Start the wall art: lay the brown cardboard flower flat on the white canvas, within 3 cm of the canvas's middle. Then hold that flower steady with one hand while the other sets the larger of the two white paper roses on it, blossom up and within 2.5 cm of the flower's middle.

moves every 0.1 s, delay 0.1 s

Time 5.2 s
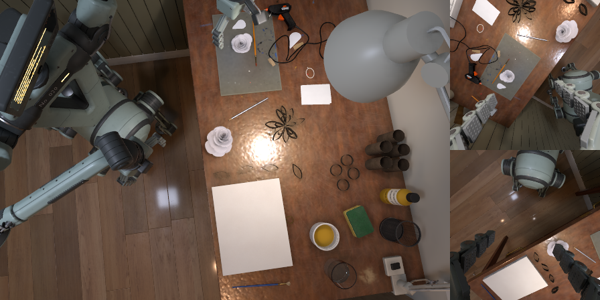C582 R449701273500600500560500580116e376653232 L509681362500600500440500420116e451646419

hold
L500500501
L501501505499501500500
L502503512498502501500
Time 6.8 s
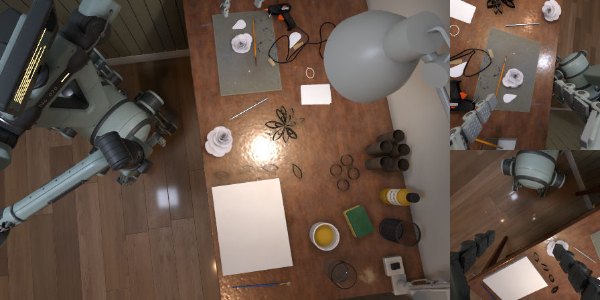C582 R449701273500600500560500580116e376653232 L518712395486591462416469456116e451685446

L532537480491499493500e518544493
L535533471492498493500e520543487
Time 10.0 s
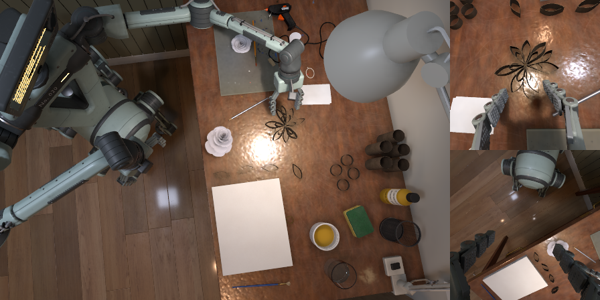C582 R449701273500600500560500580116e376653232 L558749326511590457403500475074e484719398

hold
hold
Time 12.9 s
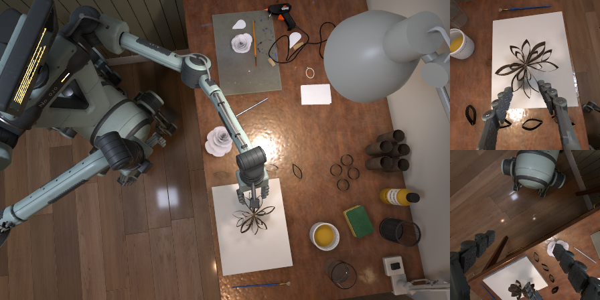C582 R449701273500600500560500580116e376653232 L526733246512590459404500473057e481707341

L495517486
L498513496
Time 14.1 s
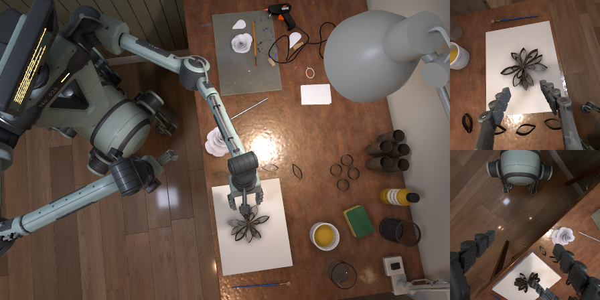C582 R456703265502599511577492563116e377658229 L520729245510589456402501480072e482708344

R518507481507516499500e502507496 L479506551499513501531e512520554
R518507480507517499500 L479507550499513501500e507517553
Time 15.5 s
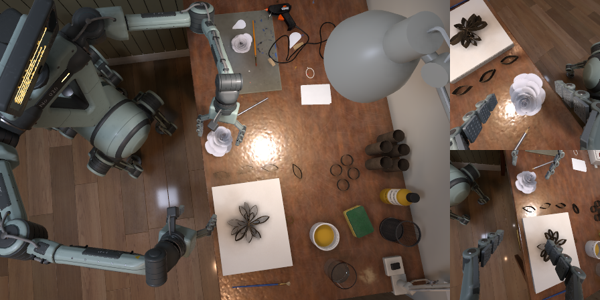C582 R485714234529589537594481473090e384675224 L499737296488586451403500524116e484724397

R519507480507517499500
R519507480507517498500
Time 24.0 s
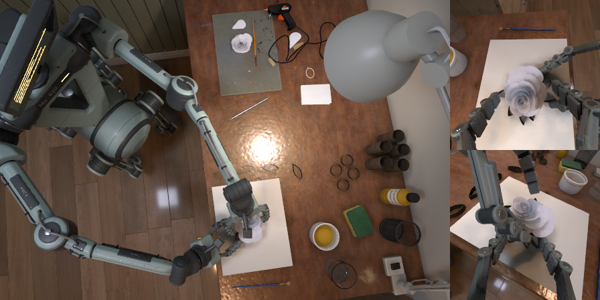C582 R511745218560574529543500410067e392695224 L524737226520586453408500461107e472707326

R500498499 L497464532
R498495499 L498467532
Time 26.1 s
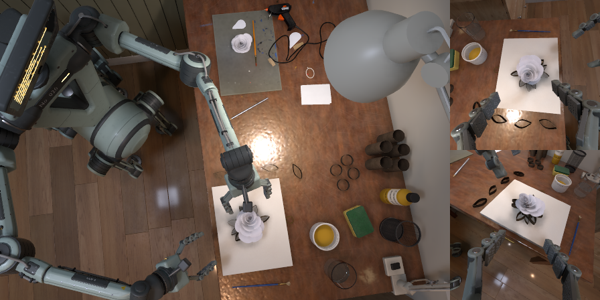C582 R489727207560574530544500410083e371684213 L522717244519586454408500461107e481703342

done
